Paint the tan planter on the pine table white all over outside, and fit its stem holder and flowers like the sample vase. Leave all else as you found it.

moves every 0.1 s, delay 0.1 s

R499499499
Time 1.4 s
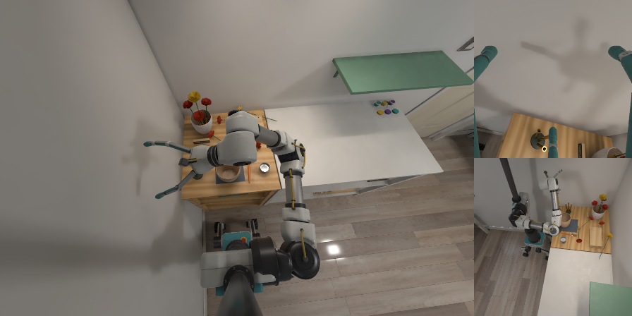C566 R438628298413550503504502600175t500404700i583548700m417548700e556654325

R499497499t500506500i495497500m505497500
R499495499t500512500i490494500m510494500
R499494498t500512500i490494500m510494500
Rt500511500i491495500m509495500
Rt500511500i490495500m510495500
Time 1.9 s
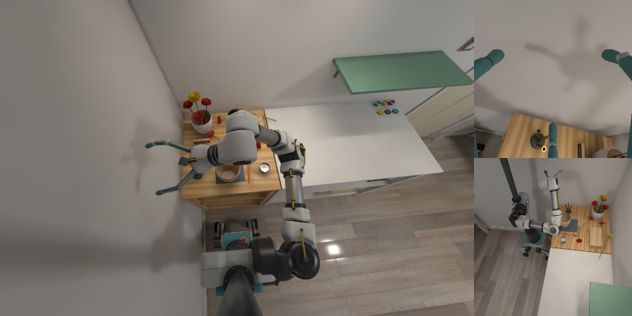C566 R438627298413550503504502600156t500416700i573542700m427542700e555653325

Rt500511500i491495500m509495500
Rt500511500i491495500m509495500
Rt500511500i491494500m509494500
Rt500511500i491494500m509494500
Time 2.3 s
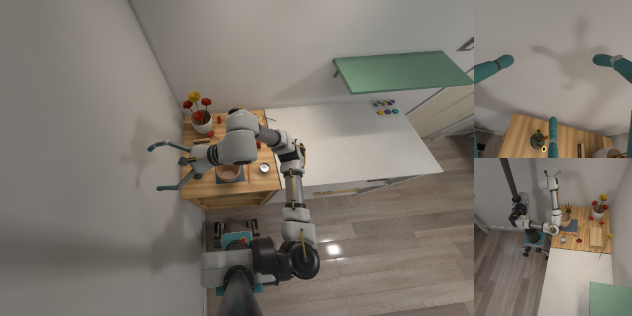C566 R438626298413550502504502600128t500430700i561536700m439536700e555653325

Rt500511500i490494500m510494500
R498499498t500511500i490495500m510495500
Rt500511500i490495500m510495500
R497498498t500512500i490494500m510494500
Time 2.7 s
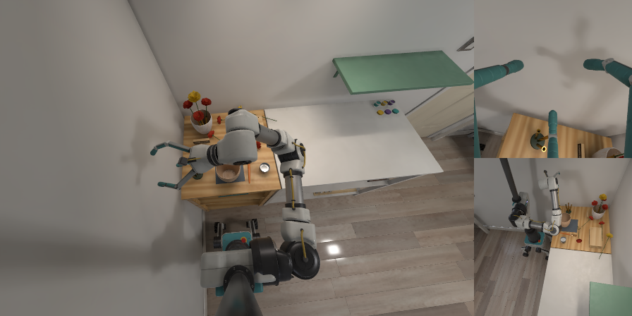C566 R438626298413550502504502600098t500446700i549528700m451528700e555653325

R498499498t500505500i491495500m509495500
Rt500504500i496497500m504497500
Rt500504499i497498499m503498499
Rt500501500i499499500m501499500 B502500500
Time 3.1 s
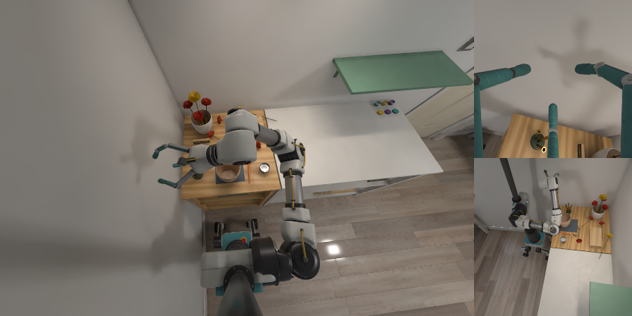C566 R437626298413550502504502600075t500456700i538522700m462522700e555652325

Rt500499500 B511500500
Rt500499500 B525501500
B536501500
B536501500
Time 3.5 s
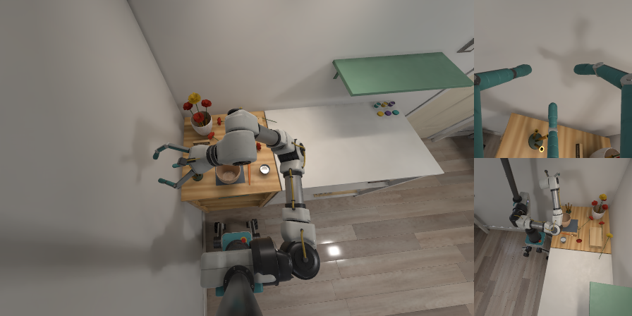C565 R437626298413550503504502600073t500457699i537521700m463521700e555653327

B524501500
hold
hold
hold
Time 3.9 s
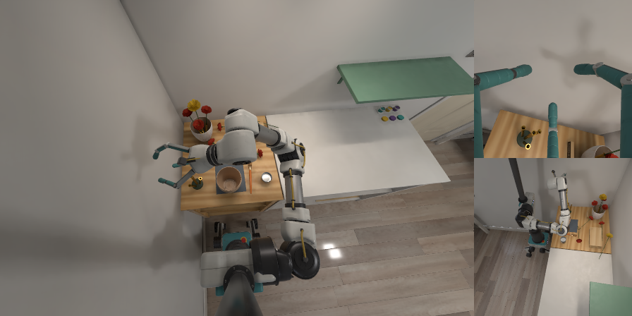C566 R437626297413550502504503600072t500457699i537521700m463521700e555652324

hold
hold
hold
hold
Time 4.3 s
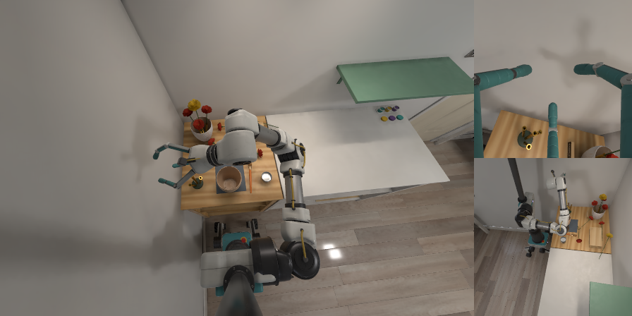C566 R437626298413550502504502600072t500457699i537521700m463521700e555652325

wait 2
R499501499499501499500
R500505500497503497500
R503512502494505495500e508497499
R506520504490509492500e514495499
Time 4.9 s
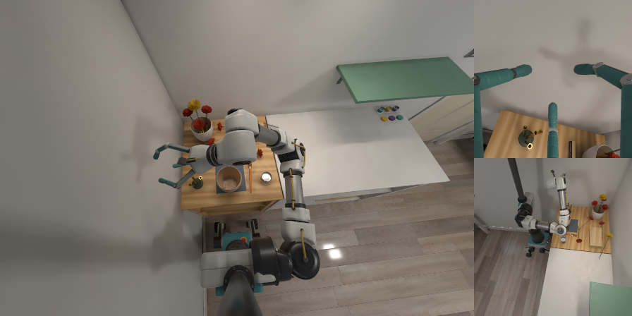C566 R438627298414551503505504600072t500457699i537521700m463521700e555652325

R509528506486513489500e518491498
R513534509482518486500e520487497
R518539512479523484500e523484496
R525543515477528483500e527482494
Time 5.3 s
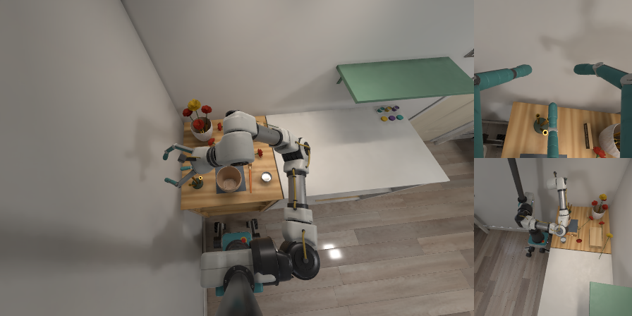C566 R441636301421561506520517596072t500457699i537521700m463521700e560649324

R532546518475532482500e530480492
R539546519474537481500e532480491
R546546520474542481500e533478489
R552544521475546482500e534477486
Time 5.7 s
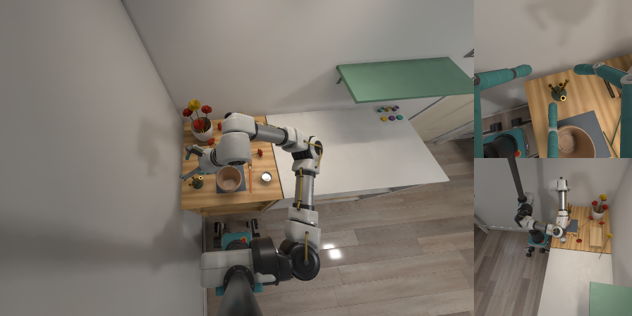C566 R453653307439578511557534574072t500457699i537521700m463521700e569642322

R557541520476550482500e535478485
R561537518477552483500e535479483
R562533515479553484500e534481482
R563528512482552485500e532482481
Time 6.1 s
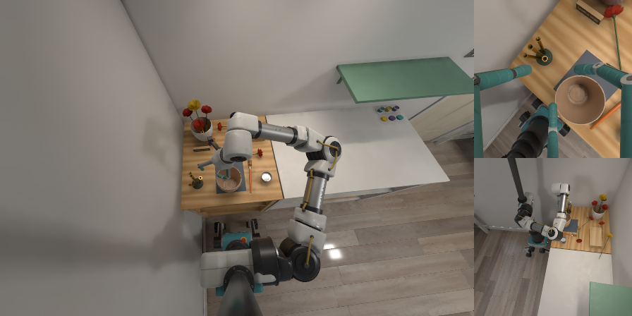C566 R474669315464592514592533519072t500457699i537521700m463521700e581634317

R562523508484551486500e531485481
R559519505487549487500e530487481
R553516503489545488500e527489482
R547512500491540489500
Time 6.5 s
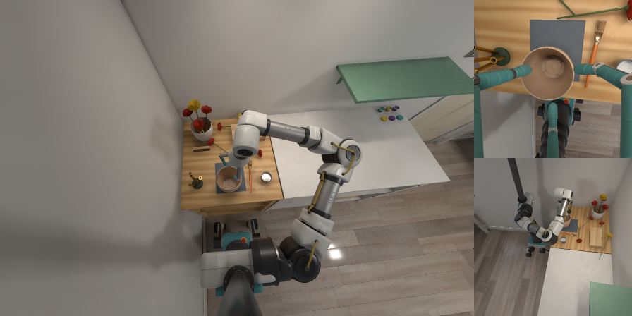C566 R497678318487599508589515456072t500457699i537521700m463521700e592628310

R540509497493535490500e520494486
R533507497494529492500e517495487
R525504497496522494500e514496489
R517502497497515496500e511499492
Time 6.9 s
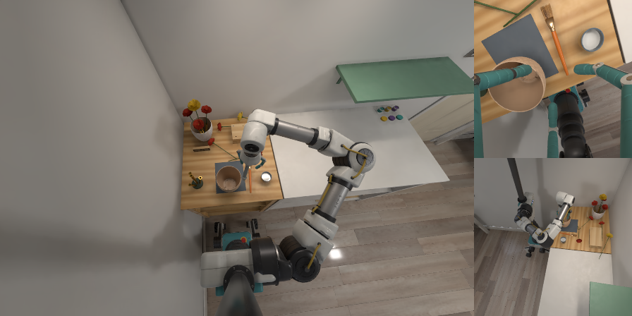C566 R513683318501600501562500421072t500457699i537521700m463521700e598626306

R508500498499509497500
R503500499
R499499499500501499500
hold
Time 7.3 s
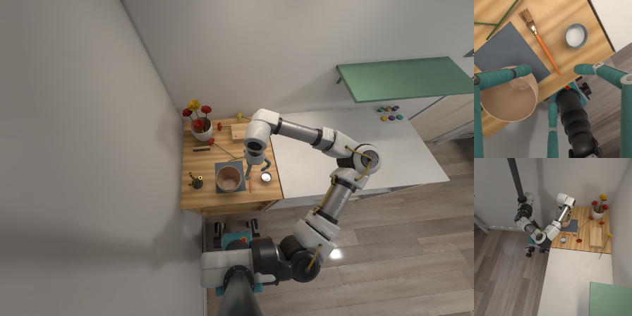C566 R518684317505600498550496413072t500457699i537521700m463521700e600625304

hold
R499499499
R499506499t500505500i495497500m505497500
R499518499t500511500i490495500m510495500
R499537499t500505500i493496499m507496499
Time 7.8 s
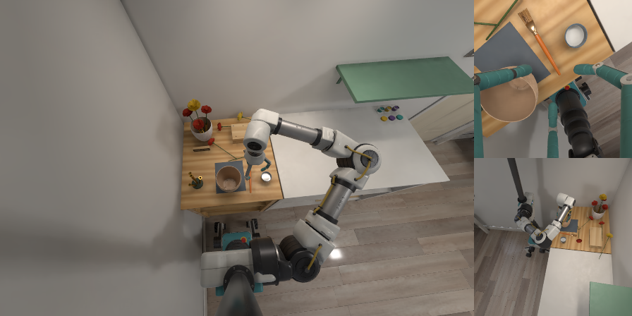C566 R518684317505600498550496414070t500459699i536520700m464520700e600625304

R499557499t500516496i479488494m521488494
R499569499t500503500i498499500m502499500e508532505
R499574499t500510499i489494498m511494498e507533505
R499565499t500495502i508505503m492505503e505528504
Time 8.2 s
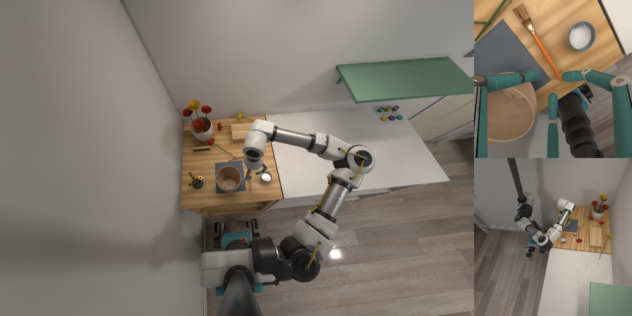C566 R518701317505600498550495414034t500474697i519511697m481511697e601633306

R499551498
R499533499
R499516498
hold
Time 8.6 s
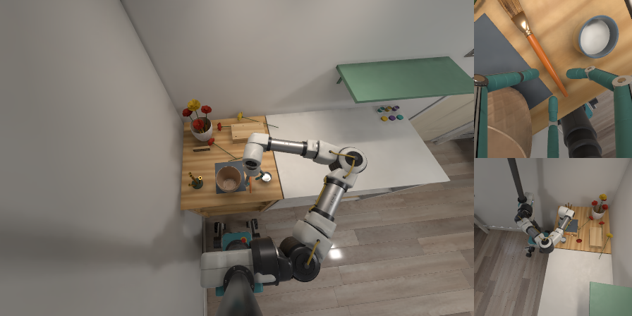C566 R518720317505600498550495414048t500469699i526515700m474515700e601641308

hold
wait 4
R499498500
hold
hold
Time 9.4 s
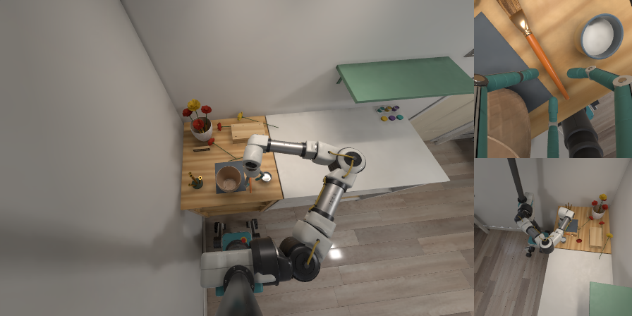C566 R518722317505600498550496414049t500469699i527516700m473516700e601642308

hold
R500509498500500502500
R501519497500500504500
R502527497500500505500
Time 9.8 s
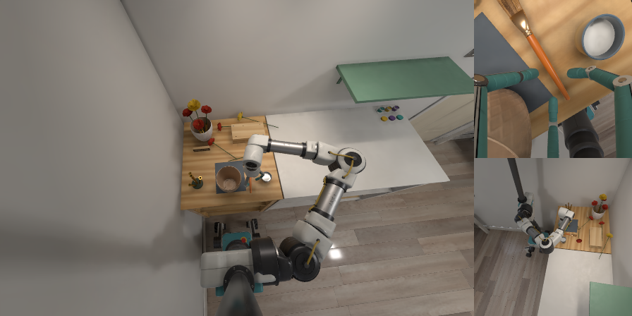C566 R518723317504600498550496414049t500469699i527516700m473516700e602642308

R501527498
R500522499
R499516499
R499508499
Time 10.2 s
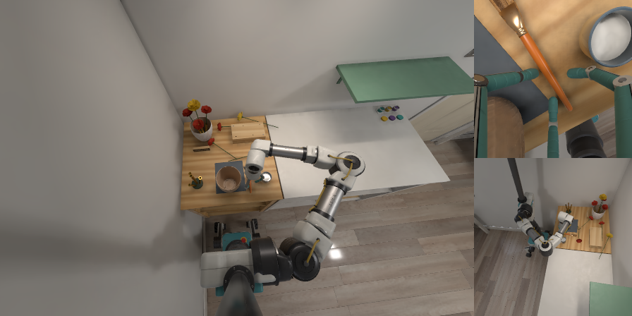C566 R518732317500600498550498414049t500469699i527516700m473516700e605648306

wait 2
R499499499
hold
Rt500502500i489493500m502499500
Ri486492499
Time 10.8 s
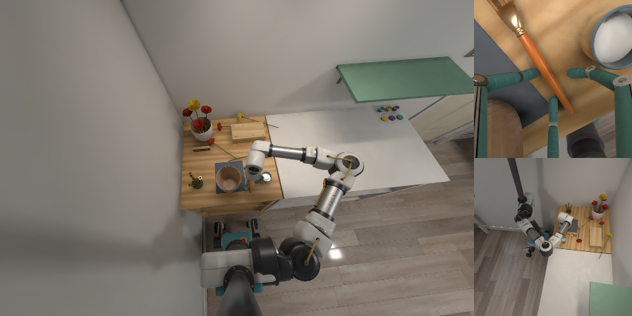C566 R518734317500600498550498414049t500469699i527516700m473516700e605649306

Ri486492498m501499500
Ri486492497
Ri487492497
hold
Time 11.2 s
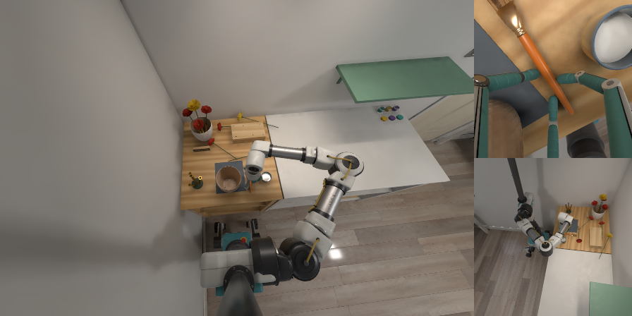C566 R518734317500600498550498414033t500471699i509506698m475515700e605649306

Rt500501500i489494497
Rt500502500i486492495m503502499
Ri485491494m505503499
Rt500504500i484490493m508504499
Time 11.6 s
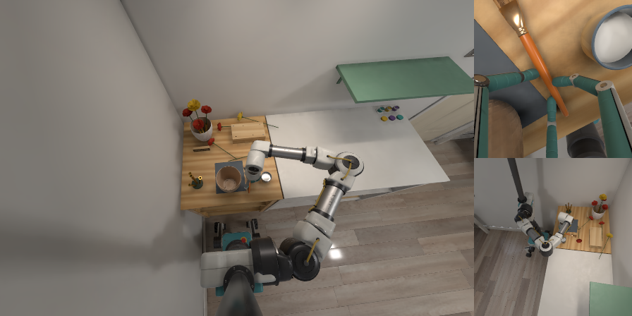C566 R518734317500600498550498414030t500470700i504503698m472513700e605649306

Ri483489492m510506499
Rt500505499i483488490m512507498
hold
R499500499
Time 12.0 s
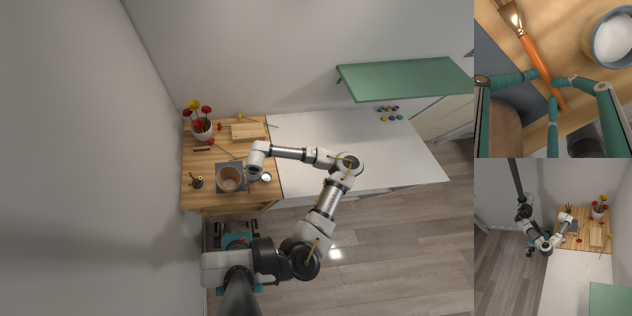C566 R518734317500600498550498414028t500471700i502501697m474515699e605649307

hold
hold
R499489498
R500477496498501501500
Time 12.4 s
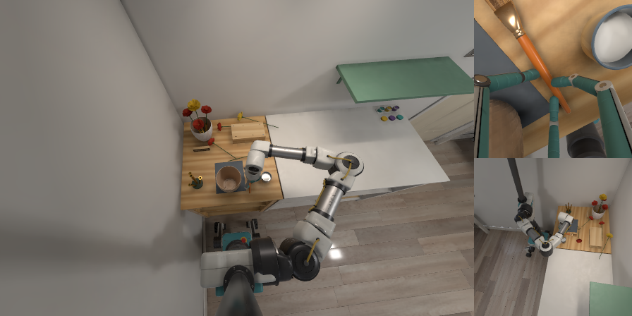C566 R518734317500600498550498414028t500471700i503502697m476516699e605649307

R502457489491504504500
R505444482482508508500e524490480
R509436478473511511500
R511435478467513512500
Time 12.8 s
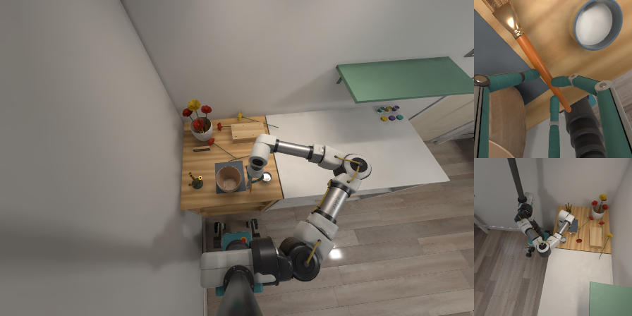C566 R519720312494599485546490412028t500471700i503501697m477517699e608646303

R514439483463514512500
R516444488461514511500
R519451493460513510500
R522457495460511508500
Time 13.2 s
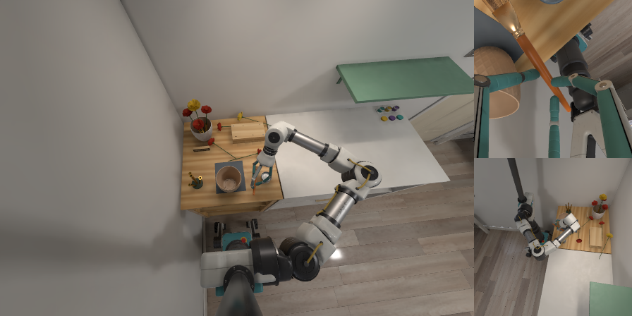C566 R523698304476582448535458416028t500471700i503501697m477517699e616647297

R524469496464509506500e510515490
R524481495470507504500
R518496498480504503500
R512507501489502501500
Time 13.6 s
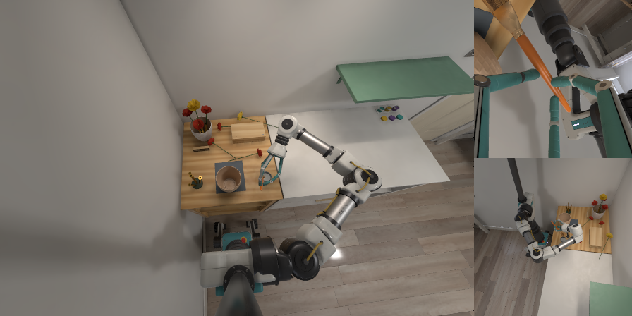C566 R530686301464553424531430436028t500471700i503501697m477517699e619653293

R505509503
hold
hold
hold
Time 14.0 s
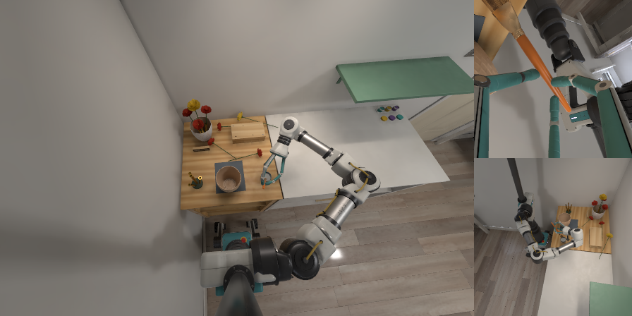C566 R532689302462548421531426440028t500471700i503501697m477517699e619655293

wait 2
R501507503
R502514507
R504521510
R504521511
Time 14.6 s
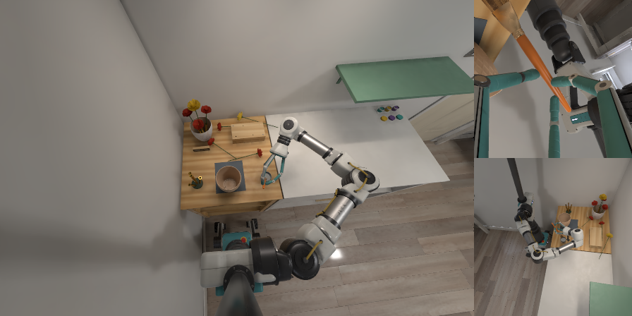C566 R533691303463548421531426440028t500471700i503501697m477517699e619656293

R504519509
R503514506
R501504501
R498495497
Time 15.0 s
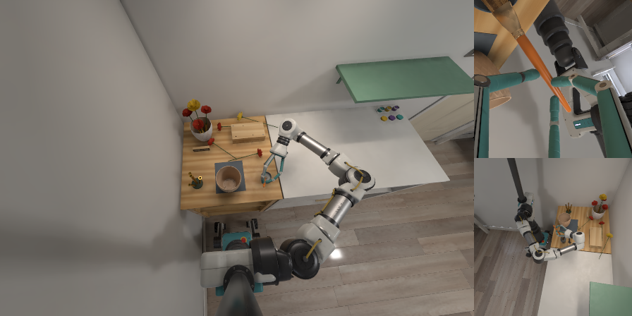C566 R534698307463548421531426440028t500471700i503501697m477517699e618659294

R493484491
R487475487502501499500
R476466482503503498500e503484497
R465459479505506496500
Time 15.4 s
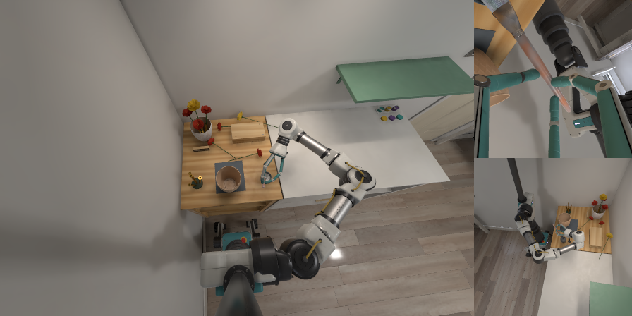C566 R533694305463549421530426440028t500471700i503501697m477517699e618658294

R452455477506508494500
R444453477507510493500
R437454478507511493500t500500499i495498498m497496501
R434456479508512493500i492497496m495494501e479467516
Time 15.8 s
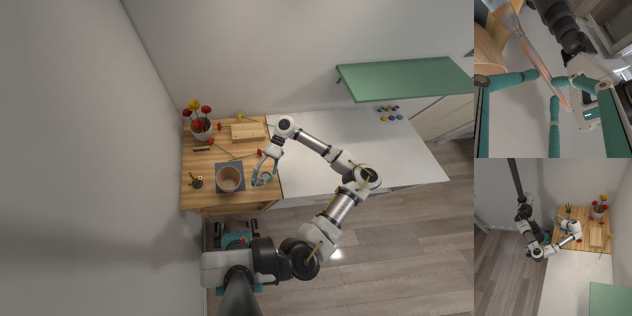C566 R518681299460557428521429433028t500471700i503501697m477517699e617650295

R430462480508513493500t500501499i490496495m495494501e474465518
R428468481509514493500t500502500i490495496m499497501e468461519
R425479481508514493500t500504500m505503500e463465520
R424490482508514494500t500505501i493494498m511508499e458464521
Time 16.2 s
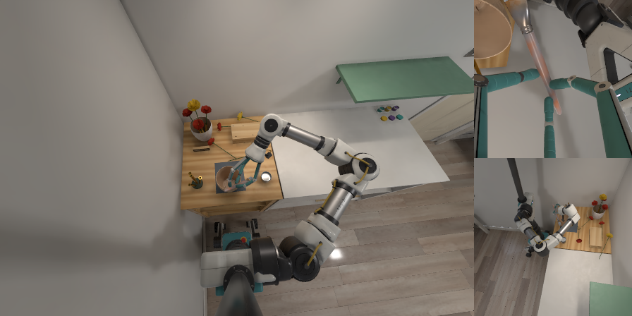C566 R495668293456567440504435424030t500470699i499501695m469509701e607637303

R423504482508513495500
R425515483508513495500
R429523485507512496500t500500499i498497497m502500499
R435526486506511497500t500499498i497496496m502499498
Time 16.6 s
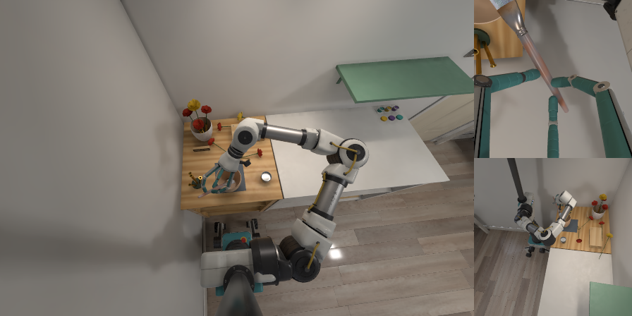C566 R469668288453576454487443419028t500472701i502502698m475515700e590625310

R446526489505509498500t500499496i497496495m501499497
R459523493504507499500t500499499i499500499m499500499
R476519498t500500501i501502501m498500501
R490512500i501502502
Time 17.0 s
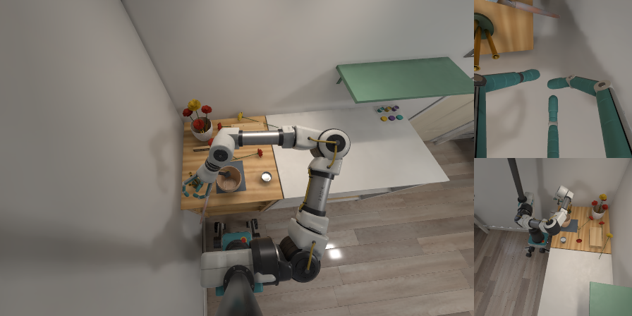C566 R450677285452580464476449418027t500471697i499498693m476514698e574618314

Ri501501502
hold
hold
hold
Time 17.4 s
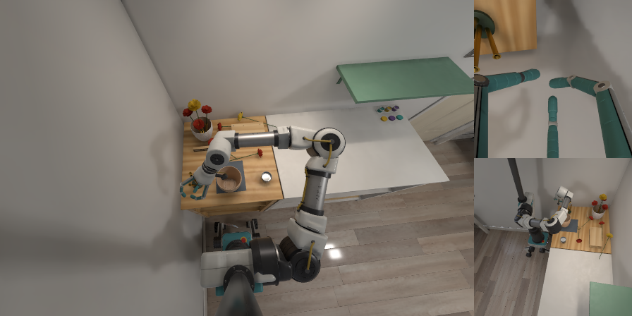C566 R447680285451580466475449418026t500471699i500500696m475514699e572619315

hold
hold
hold
hold
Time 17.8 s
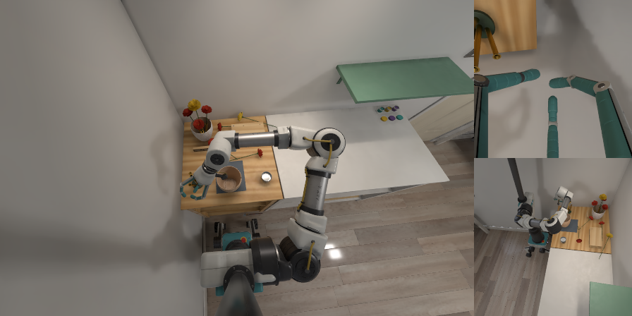C566 R447680285451580466475449418026t500471699i500500696m475514699e572619315

hold
hold
hold
hold
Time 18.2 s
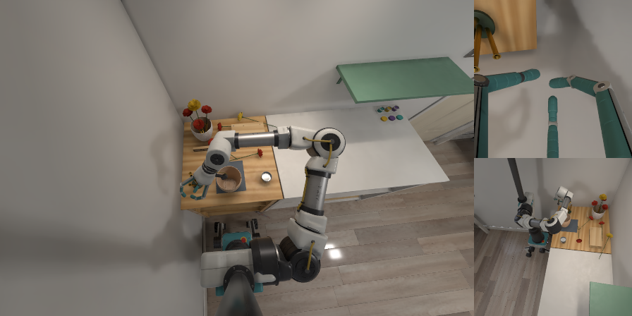C566 R447680285451580466475449418026t500471699i500500696m475514699e572619315

hold
hold
B498500500
B490500500
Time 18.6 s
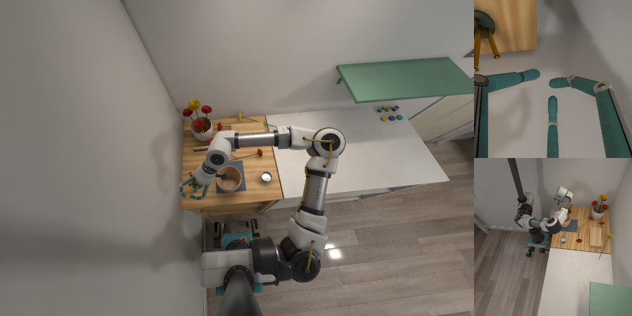C566 R447680285451580466475449418026t500471699i500500696m475514699e571619315

B479499500
B468499500
B458499500
B449499500
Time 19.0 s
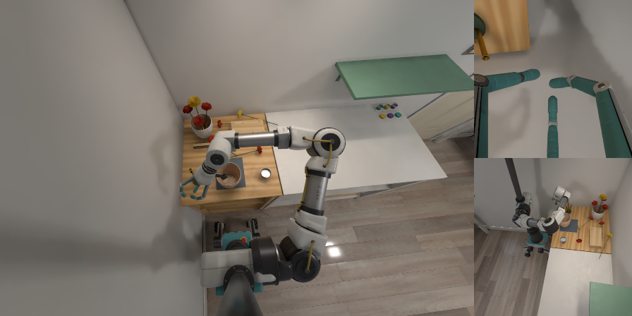C566 R448680285451580466475449418026t500471699i500500696m475514699e572619315

B442499500
B436498500
B433498500
B431498500
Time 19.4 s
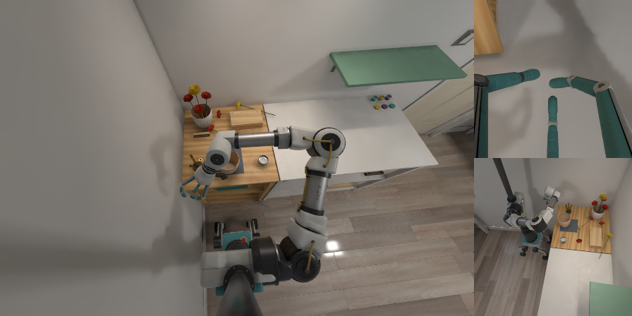C566 R448680285451580466475449418026t500471699i500500696m475514699e572619315

B431499499
B433499499
B437499500
B442499500
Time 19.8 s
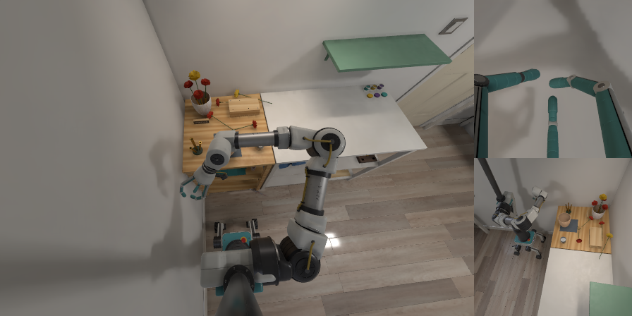C565 R447680285451580466475449417026t500471699i500500696m475514699e571619316

B449499500
B459499500
B469499500
B479499500
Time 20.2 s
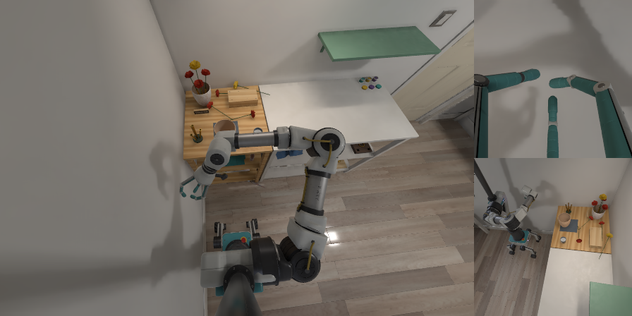C565 R447680286451580466475450417026t500471699i500500696m475514699e571619316

B490499500
hold
hold
hold
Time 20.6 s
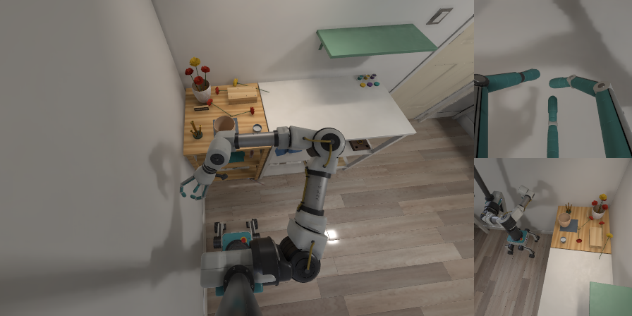C565 R447680286451580466475450417026t500471699i500500696m475514699e572619316

hold
hold
hold
R506508503501500499500i516509503m501500501
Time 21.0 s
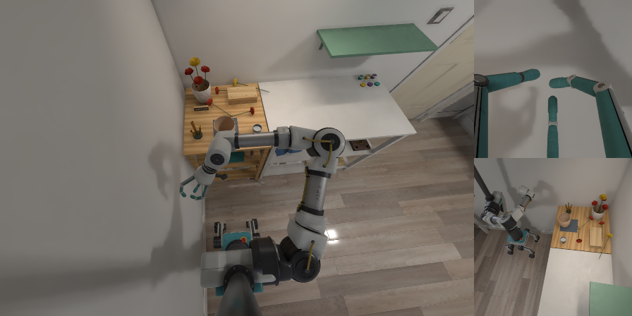C566 R447680285451580466475449418026t500471699i500500696m475514699e571619315

R514519507t500504500i520512503m504498500
R526535514503500497500m504498500
R535548519504500496500t500504501m504498500
R541556523505500495500t500501500i499499499m502499499
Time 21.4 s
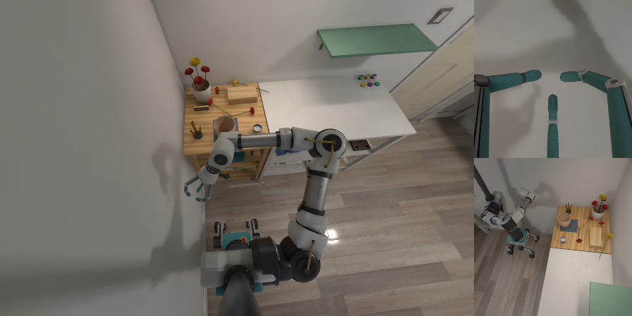C566 R452686288452581467474451417036t500474699i519511699m478513699e575621315

R544560524505501494500t500506498i491494497m509495497
R544561524506501494500t500501500i501500500m500500501
R544562524506500493500
R544562524507500493500m496502501e525518493
